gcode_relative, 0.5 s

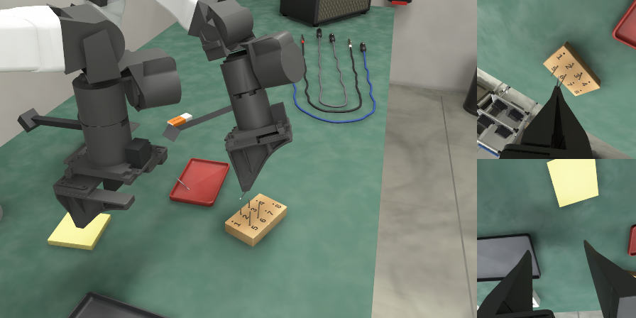R 270 13 114, 2 -3 -100, -10 99 -3, 75. L 443 167 87, 38 -21 -90, -22 92 -31, 1. Camera 632 -357 523, -29 77 -57, 93 36 1

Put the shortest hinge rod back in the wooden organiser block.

T2 G91 G1 X-9.8 Y-11.8 Z-12.2 A9.4 B-11.2 C-13.5 S0.0
